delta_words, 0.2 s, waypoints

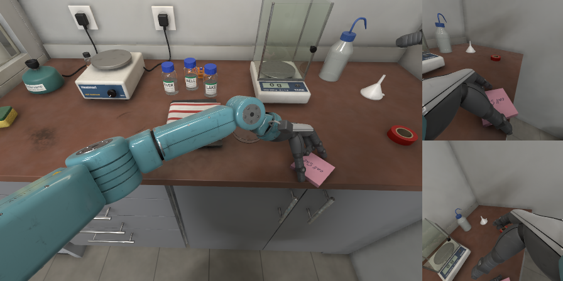R 318 113 284, -25 58 77, 97 18 18, 96, tips 15 -12 123, 21 106 124, 4 106 125. L 247 391 280, 48 69 -54, -75 0 -66, 63, tips 15 7 125, 15 -98 126, 6 -44 74. Camera 1309, 0 74 67, 100 0 0

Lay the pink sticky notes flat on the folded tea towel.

R right 0 L down 9 tipaway 0 close 9t500491502i500506501m500500497
